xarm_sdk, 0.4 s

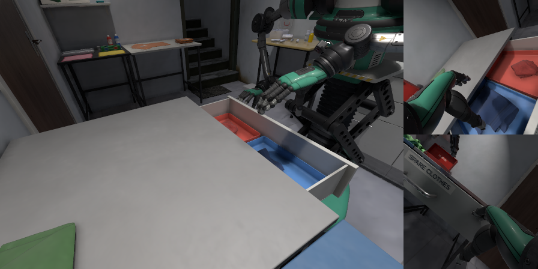R 300 -226 47, 58 21 -79, 74 27 62, 96, tips 15 -12 123, 21 105 125, 4 106 125, -12 105 122, -28 104 102. L 431 117 233, 17 -6 -98, -91 38 -18, 96, tips 15 12 123, 21 -106 124, 4 -106 126, -12 -107 122, -28 -104 102. Base. Camera 811 483 487, -28 -77 -57, -93 37 -5
right.set_servo_cartesian([300.3, -226.0, 47.3, 141.8, 0.3, 110.2])
right.set_gripper_position(850)
right.move_thumb(15.0, -12.3, 123.0)
right.move_index(21.3, 104.9, 124.5)
right.move_middle(3.6, 106.3, 125.3)
right.move_ring(-11.7, 104.8, 122.3)
right.move_little(-27.9, 104.4, 102.2)
left.set_servo_cartesian([431.2, 117.3, 233.2, -169.6, 0.3, -112.4])
left.set_gripper_position(850)
left.move_thumb(14.9, 12.1, 123.0)
left.move_index(21.4, -105.9, 124.2)
left.move_middle(3.8, -106.5, 125.6)
left.move_ring(-12.4, -106.6, 121.7)
left.move_little(-28.2, -104.2, 102.3)
base.move(0.0, 0.0, 0.0)

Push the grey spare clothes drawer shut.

right.set_servo_cartesian([350.3, -218.2, 46.5, 139.9, 0.1, 107.2])
right.move_thumb(15.0, -11.8, 123.4)
right.move_index(21.3, 106.3, 124.3)
right.move_middle(3.7, 105.8, 125.2)
right.move_ring(-13.8, 111.9, 120.1)
right.move_little(-28.0, 104.0, 102.1)
left.set_servo_cartesian([431.5, 117.3, 233.0, -169.6, 0.3, -112.4])
left.move_thumb(14.9, 12.3, 123.3)
left.move_index(21.3, -105.9, 124.3)
left.move_middle(3.9, -105.9, 125.6)
left.move_ring(-12.3, -106.6, 121.7)
left.move_little(-28.1, -104.3, 102.4)
base.move(0.0, -0.1, 0.0)
